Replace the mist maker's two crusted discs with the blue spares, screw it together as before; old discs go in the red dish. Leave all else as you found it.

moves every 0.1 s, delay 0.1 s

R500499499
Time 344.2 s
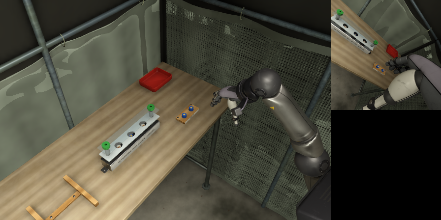C546 R542658401500600500444500583081t513490603i518589604m503590605r489590602e601672366

Rm500499500
Ri498500500m500484499r500491501
Ri496500500m500463488r500464495
Ri496500500m501453468r502446473
Ri497500500m502464463r502456456
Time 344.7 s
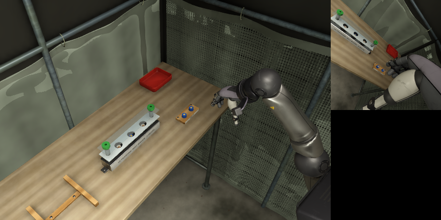C546 R543658401500600500444500583074t513490603i515589604m503563600r489566601e600672366

Rm501483472r502479460
Rm501496488
Rm500499494
Rm500500496r500501497
R500498499e501498501
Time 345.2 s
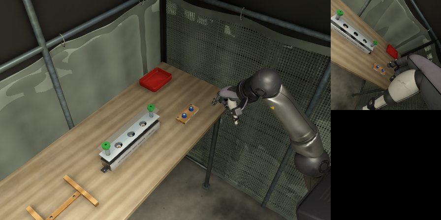C546 R543658401500600500444500583061t513489603i513589604m505537565r491533557e600672366

R500494499e501494501
R500487500e501487501
R500479500e499480499
R499472500e487478491
R499466499e479479485
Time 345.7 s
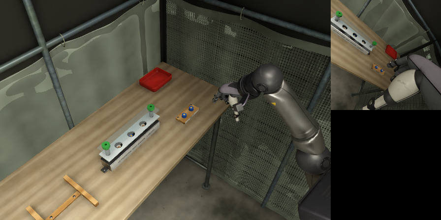C546 R543653401500600500444500583061t513489603i513589604m505537562r491534555e600669366

R499465498e483477487
R499467499e491474494
R500468500e498471498
R500469500e500471500
R499469500e500471500
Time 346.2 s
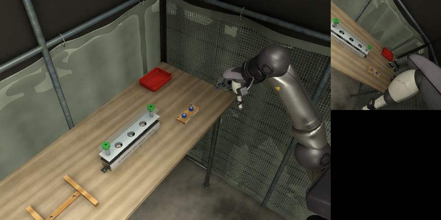C546 R543640401499600500444500583061t513489603i513589604m505537562r491534555e595658362

R499469499e500470500
R499469499e500471500
R499469500e500470500
R499469500e500470500
R499468500e500470500
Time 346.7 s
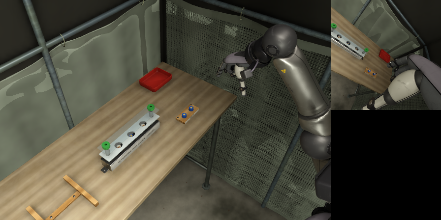C546 R543628401500600500444500583061t513489603i513589604m505537562r491534555e595646362

R499469499e501470500
R499471499e507468505
R499477499e522466516
R500485500e521475514
Re514487509
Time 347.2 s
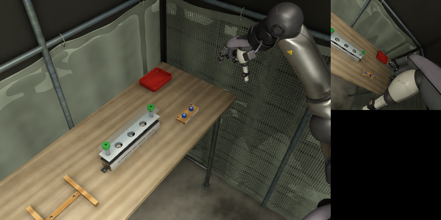C546 R542616401500600500444500583061t513489603i513589604m505537562r491534555e597633364

hold
hold
hold
hold
R500499499
hold
